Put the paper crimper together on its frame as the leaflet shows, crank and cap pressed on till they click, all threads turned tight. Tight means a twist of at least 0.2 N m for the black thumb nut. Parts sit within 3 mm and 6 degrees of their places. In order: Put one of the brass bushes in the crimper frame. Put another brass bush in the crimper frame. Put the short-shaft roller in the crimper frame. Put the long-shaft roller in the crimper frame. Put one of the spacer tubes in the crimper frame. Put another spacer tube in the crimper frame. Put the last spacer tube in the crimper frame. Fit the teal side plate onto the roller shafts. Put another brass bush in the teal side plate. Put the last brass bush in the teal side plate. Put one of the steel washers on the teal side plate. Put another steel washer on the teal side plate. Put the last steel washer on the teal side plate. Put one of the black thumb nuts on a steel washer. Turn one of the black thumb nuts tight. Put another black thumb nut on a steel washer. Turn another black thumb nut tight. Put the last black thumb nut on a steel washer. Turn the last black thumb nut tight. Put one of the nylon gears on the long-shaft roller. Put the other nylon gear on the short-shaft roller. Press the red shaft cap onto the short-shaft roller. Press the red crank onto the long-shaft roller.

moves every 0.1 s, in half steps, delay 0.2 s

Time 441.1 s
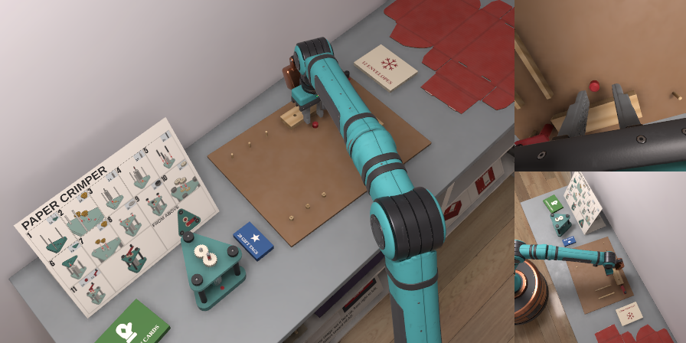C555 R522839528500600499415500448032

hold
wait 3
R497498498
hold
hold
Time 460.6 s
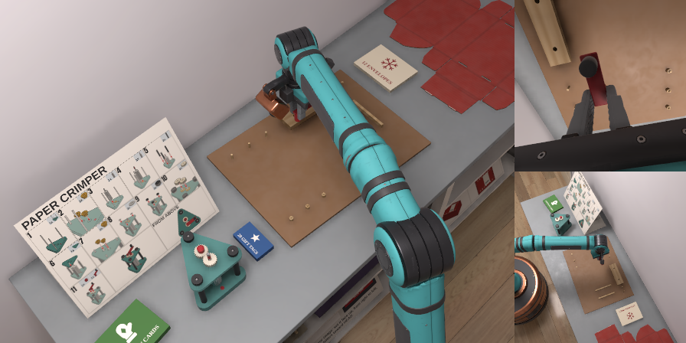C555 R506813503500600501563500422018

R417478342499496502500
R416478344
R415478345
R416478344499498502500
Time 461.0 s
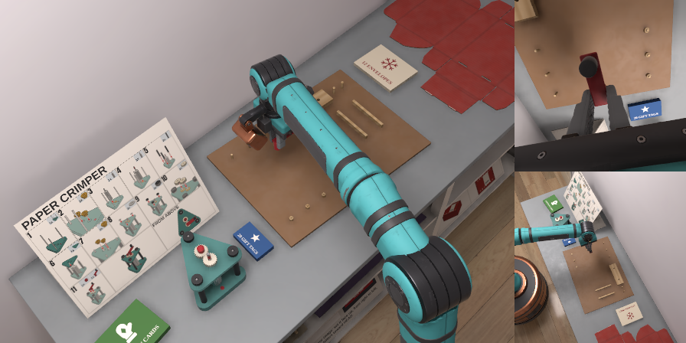C555 R493809479500600501564501423018

R417478344
R417478344
R416478345499498502500
R416478345
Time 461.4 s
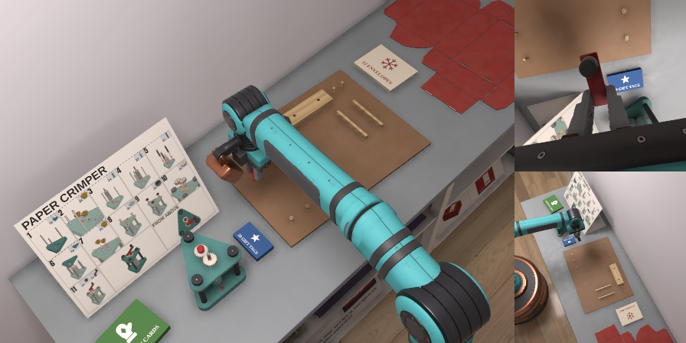C555 R478806451500600501565501424018

R418478346
R423478353497498500500
R429480365
R441484388
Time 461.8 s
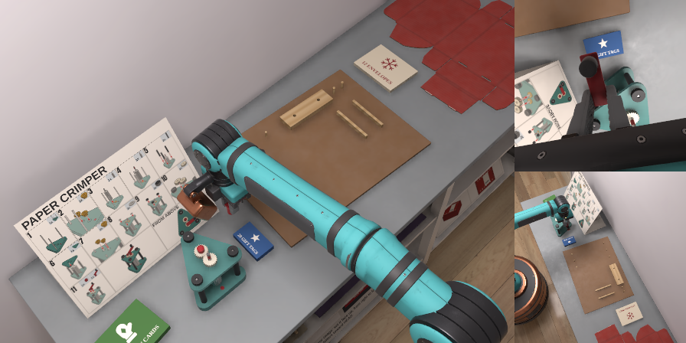C555 R466803430500600501565501424018

R454486413499498502500
R474490445
R487492473
hold
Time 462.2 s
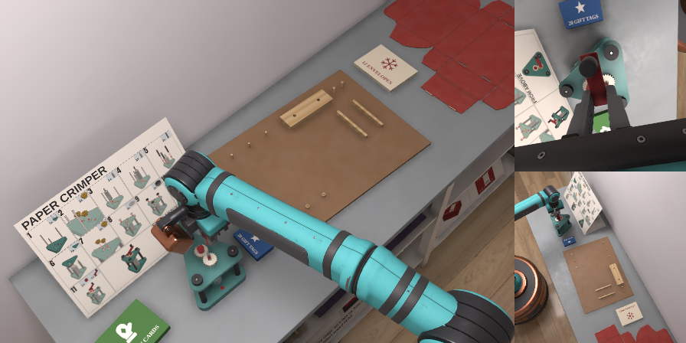C555 R456801411500600500566500425018

hold
hold
hold
hold
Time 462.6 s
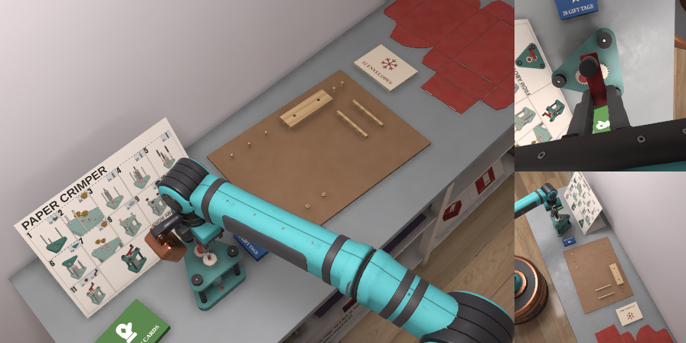C555 R455801410500600500566500425018

hold
R504498501
hold
hold
R504498498
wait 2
R503500500
R504504501
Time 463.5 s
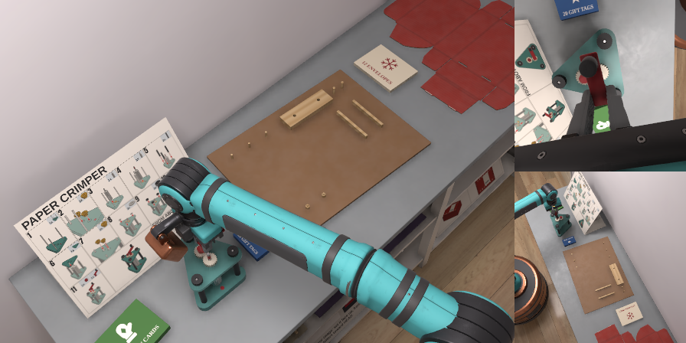C555 R456801410500600500566500425018

R507508501
R507510501
R507510501
R506512500
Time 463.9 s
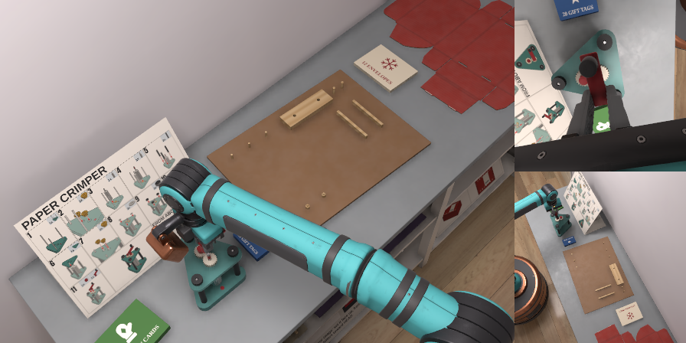C555 R456802410500600500566500425018

R506512500
R504512498
R503512500
R501512499
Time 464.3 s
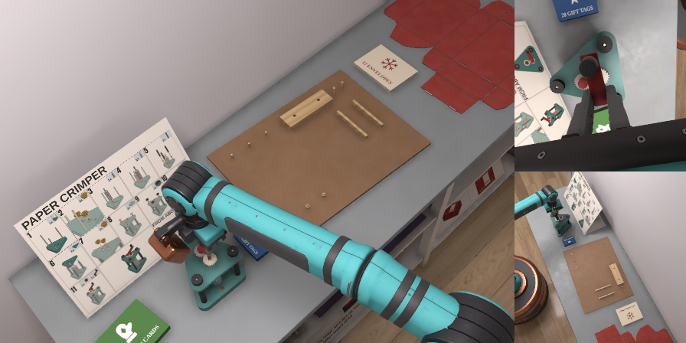C555 R457805411500600500566500425018

R501514499
R501514499
R503514500
R503512500
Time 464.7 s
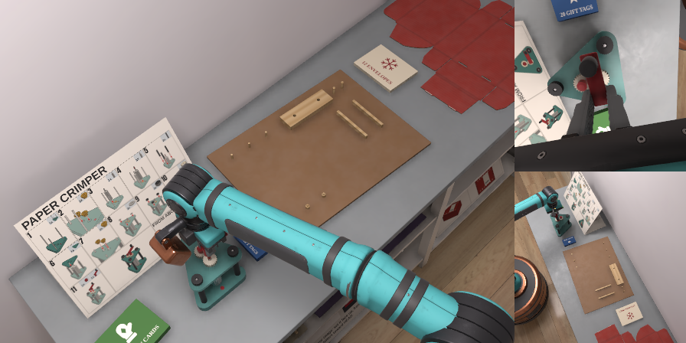C555 R457807411500600500566500425018

R503512500
R503512497
R503512497
R503512497
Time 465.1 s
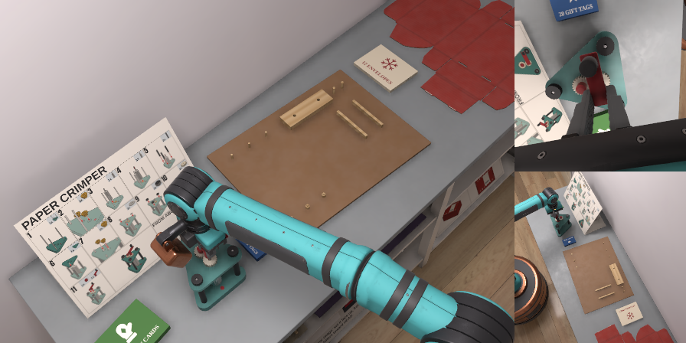C555 R457810411500600500566500425018

R501512499
R501514499
R501514499
R503510500
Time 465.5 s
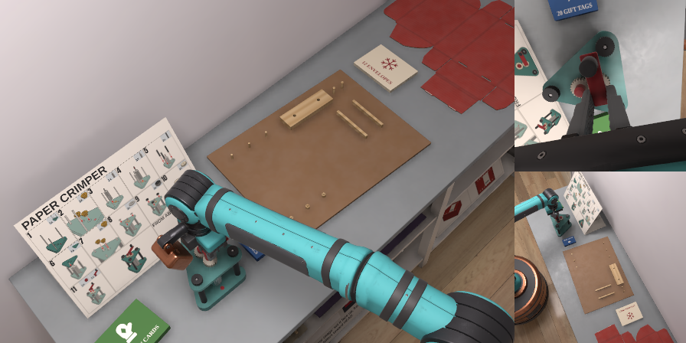C555 R457812411500600500566500425018

hold
hold
hold
hold
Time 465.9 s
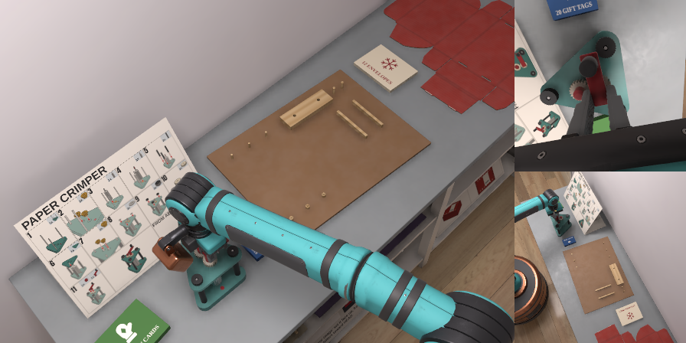C555 R457814411500600500566500425018

R503500497
R503506497
R501510499
R501512499
R501518499
R501522499
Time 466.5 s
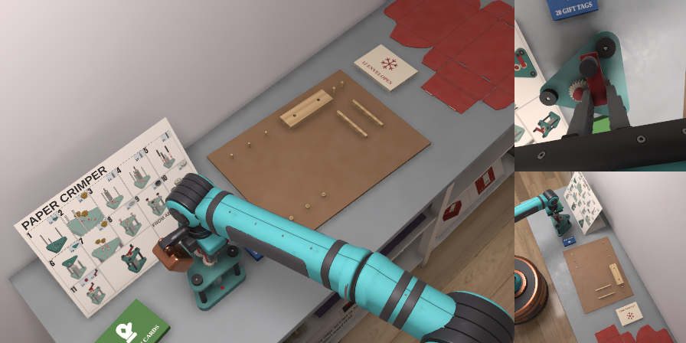C555 R457814411500600501566501425018

R501526499
R501530499
hold
R501498499500500500500
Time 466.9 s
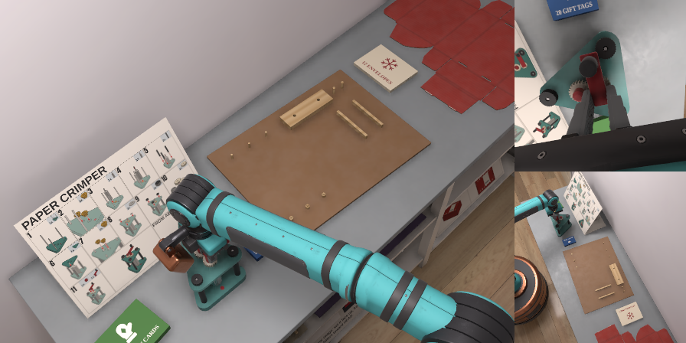C555 R457814411499600501566501425018

hold
hold
R501498499500500500500
hold
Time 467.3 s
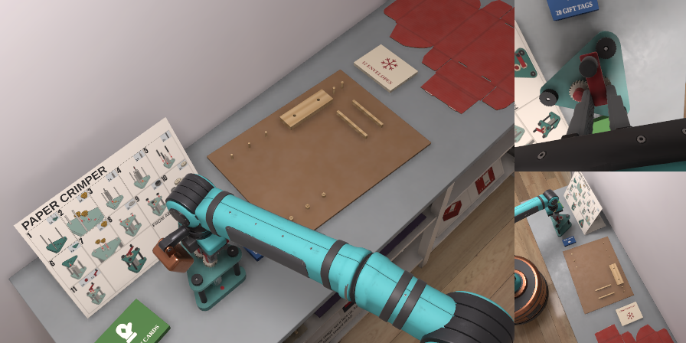C555 R457814411500600501566501425018

hold
hold
hold
hold
hold
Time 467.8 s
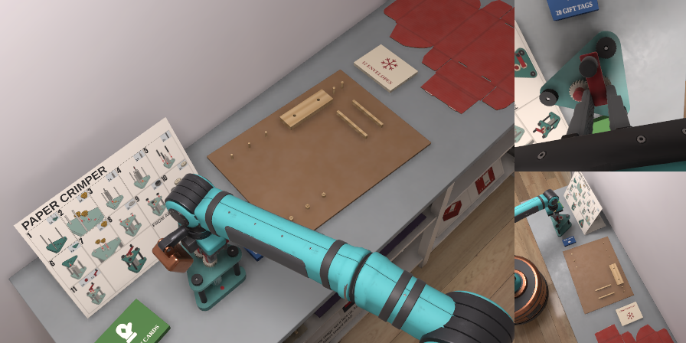C555 R456814411500600501566500425018

hold
R503496497
R503494497
hold
hold
R503494500
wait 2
R503496500500500500510
hold
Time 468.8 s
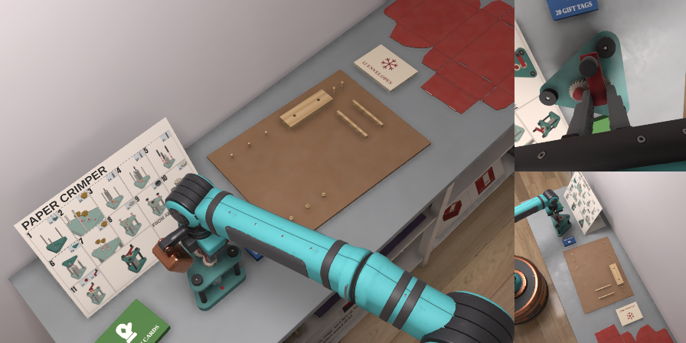C555 R457814411500600500566500425018

hold
hold
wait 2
R503478497
R503458497500500500540
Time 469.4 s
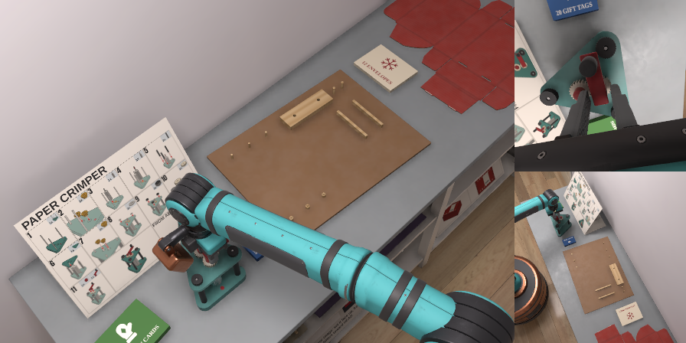C555 R457814411500600500566500425028

R503430497500500500540
R503412500500500500536
R503398500
R503396500
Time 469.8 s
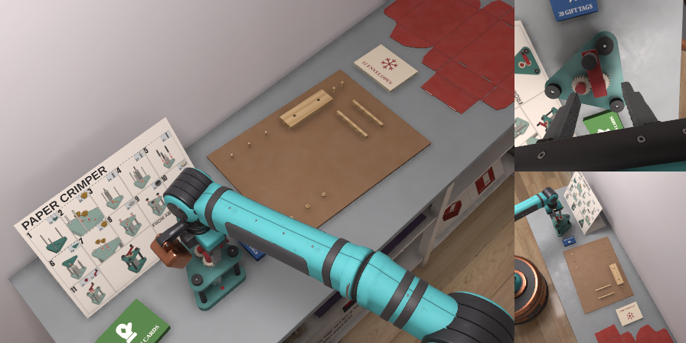C555 R457804411500600500566500425070

R501408499
R501424499
R501452499
R504474498
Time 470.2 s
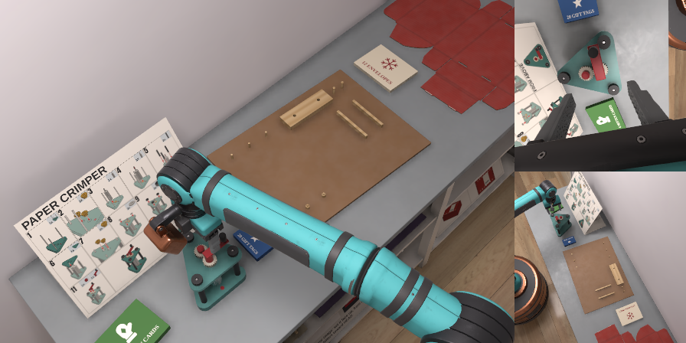C555 R456791411500600500566500425070

hold
hold
hold
hold
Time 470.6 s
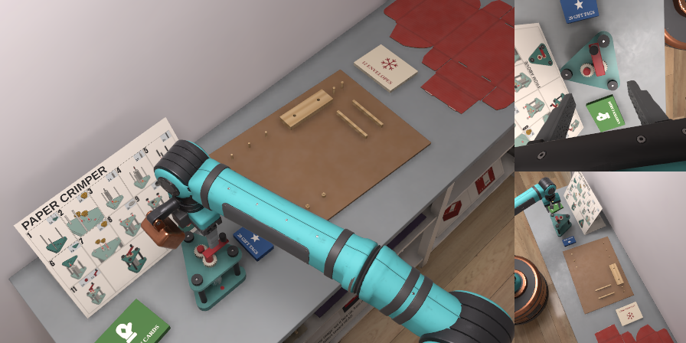C555 R457788411500600500566500425070

hold
hold
hold
hold
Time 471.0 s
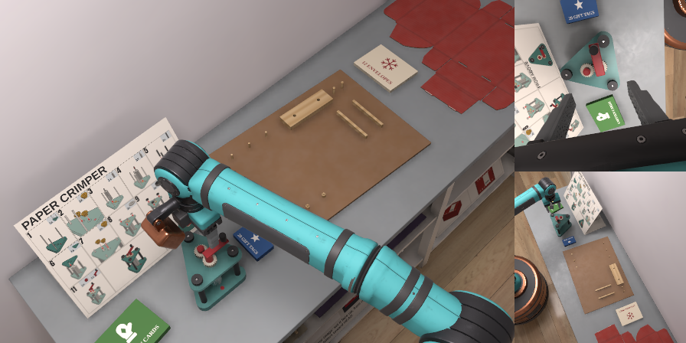C555 R457788410500600500566500425070

hold
hold
hold
hold
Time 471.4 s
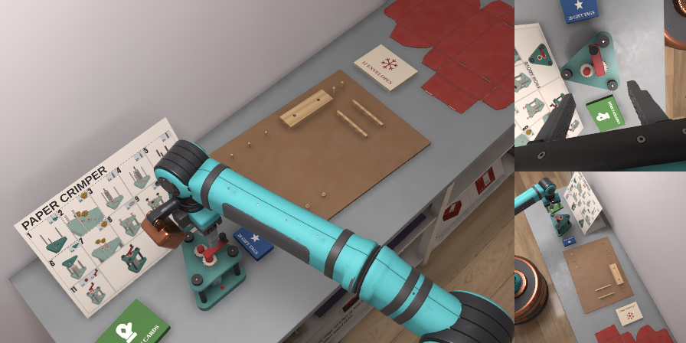C555 R457788410500600500566500425070

done
